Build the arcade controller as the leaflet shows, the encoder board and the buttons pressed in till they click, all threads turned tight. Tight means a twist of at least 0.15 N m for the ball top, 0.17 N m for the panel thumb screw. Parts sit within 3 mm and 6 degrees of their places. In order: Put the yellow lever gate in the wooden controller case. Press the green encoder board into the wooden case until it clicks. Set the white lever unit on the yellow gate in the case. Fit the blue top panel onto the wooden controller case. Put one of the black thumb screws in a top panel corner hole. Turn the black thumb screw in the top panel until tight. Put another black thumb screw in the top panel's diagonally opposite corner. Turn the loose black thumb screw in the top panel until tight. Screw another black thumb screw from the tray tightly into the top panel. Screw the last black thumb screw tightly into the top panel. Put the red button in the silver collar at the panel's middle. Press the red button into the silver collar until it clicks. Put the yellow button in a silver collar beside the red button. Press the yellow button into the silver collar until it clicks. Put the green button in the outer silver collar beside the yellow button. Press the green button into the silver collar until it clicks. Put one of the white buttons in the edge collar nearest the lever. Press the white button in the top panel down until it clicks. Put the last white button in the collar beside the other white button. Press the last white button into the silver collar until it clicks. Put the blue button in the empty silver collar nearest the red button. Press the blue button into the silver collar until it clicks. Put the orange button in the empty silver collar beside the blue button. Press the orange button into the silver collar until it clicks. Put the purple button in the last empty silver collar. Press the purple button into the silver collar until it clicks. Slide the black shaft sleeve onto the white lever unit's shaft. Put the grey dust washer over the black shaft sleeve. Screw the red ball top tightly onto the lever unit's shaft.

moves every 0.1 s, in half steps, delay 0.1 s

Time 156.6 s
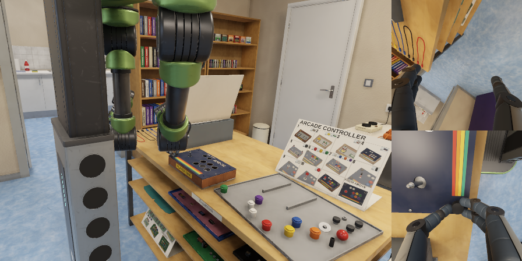C517 R483624548499600500420499440013t500484645i512514646m488515646e488570452 L399608580483583552451539422126t500575645i512426647m488426647e436585486

R500500493499602497500
R500500496499558497500
hold
hold
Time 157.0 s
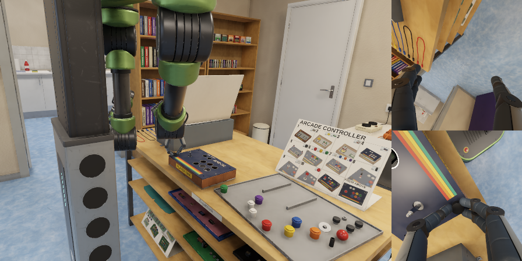C517 R483624548500600500401500488013t500484645i512514646m488515646e485562461 L398608580483583552451539422126t500575645i512426647m488426647e436585486

hold
hold
R499502497498498499500t500506498i500496499m500496499
R498502499500490500500t500499500i500499500m500499500
R497502501500458500500t500498500i500501500m500501500
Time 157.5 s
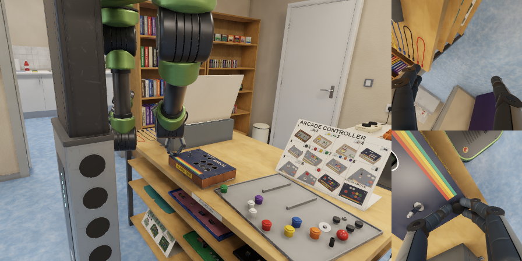C517 R483624548500600500400500491014t500484645i512514646m488516646e485561462 L399608580483583552451539422126t500575645i512426647m488426647e436585486

R497502501500424500500t500497500i500503500m500503500
R500502500500396500500t500497500i500504500m500504500
R500500500500384500500
R501498498502380501500m500501500
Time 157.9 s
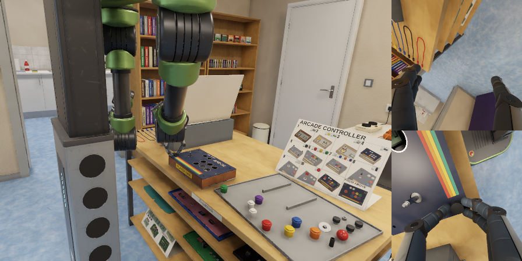C517 R482624548500600499406500467019t500481645i512516646m488517646e486566457 L399608580483583552451539422126t500575645i512426647m488426647e436585486

R499496497503378499500t500499500i500502500m500501500
R499496497503378499500
R498498499503386499500t500503501i500497501m500497501
R500498500503420499500
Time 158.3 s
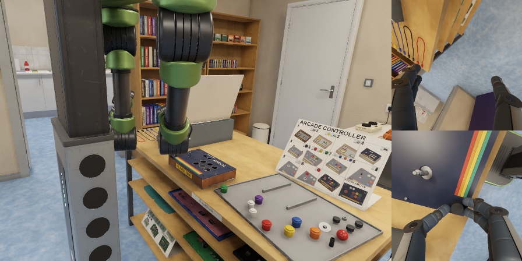C517 R482624548500600499454499411023t500479645i512520646m488520646e490572448 L399608580483583552451539422126t500575645i512426647m488426647e436585486

R500498500502466501500t500504500i500496500m500496500
R501498498502534501500t500507498i500495499m500495499
R500498496499590502500t500508497i500493498m500494498
R500498496500630500500t500507497i500495498m500495498
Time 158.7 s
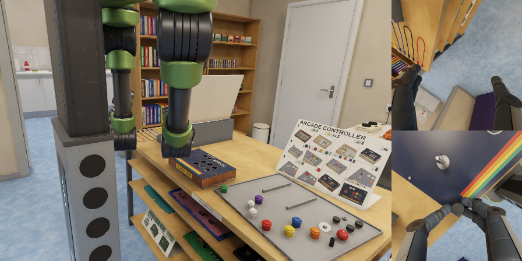C517 R482624548500600499481499402017t500482646i512517647m488516647e492574446 L399608580483583552451539422126t500575645i512426647m488426647e436585486

R500498496501648498500t500506498m500496499
R502498497502654497500i500497499m500497499
R500498496502656497500
R500498496499656497500t500507498i500496499
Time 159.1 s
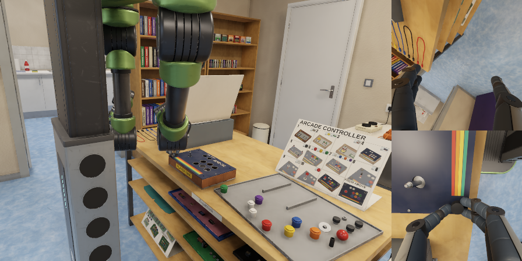C517 R482624548499600499419499441015t500483645i512515646m488515646e487569453 L399608580483583552451539422126t500575645i512426647m488426647e436585486

R500496496499646497500t500505498i500497499
R500496496498604496500t500502500i500499500m500499500
R500496496499548497500t500499500i500501500m500501500
R499498497498474499500t500498500i500502500m500502500
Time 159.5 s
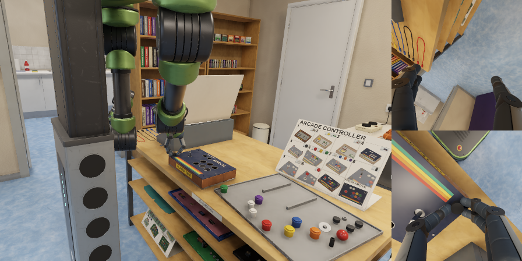C517 R483624548499600501401499516016t500482645i512515647m488515646e484557467 L399608580483583552451539422126t500575645i512426647m488426647e436585486

R499498497500412500500t500497500i500504500m500504500
R499498497500370500500t500497500m500504500
R499498497500354500500
R501498498501348498500t500498500
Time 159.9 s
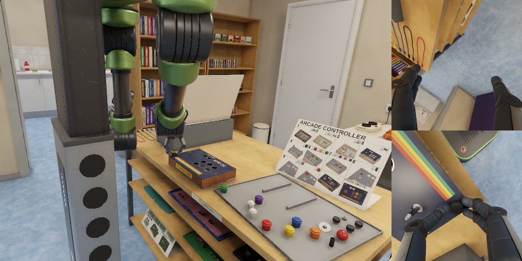C517 R482624548499600500401499486022t500479646i512519647m488518646e485562462 L399608580483583552451539422126t500575645i512426647m488426647e436585486

R501498498501348498500t500499500i500502500m500501500
R501498498503346499500
R500498500504354500500t500504500i500496500m500496500
R500498500504396500500t500505500i500495500
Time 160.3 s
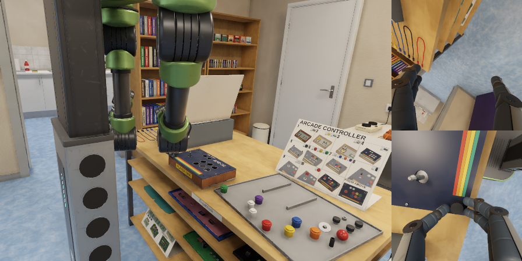C517 R482624548500600498445498416025t500478646i512521647m488520646e489571450 L399608580483583552451539422126t500575645i512426647m488426647e436585486

R500498500504452500500t500503500i500498500m500499500
R499498497502530501500t500506498i500495499m500496499
R500500496499590502500t500512495i500491496m500491497
R500498496500630500500t500513495i500490496m500490497
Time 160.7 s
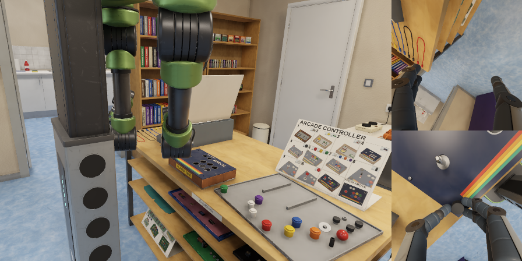C517 R482624548500600500482500402018t500482645i512517647m488517646e492574446 L399608580483583552451539422126t500575645i512426647m488426647e436585486

R500498496501648498500i500492497
R500498496501654498500
R500496496501656498500
R500496496499656497500
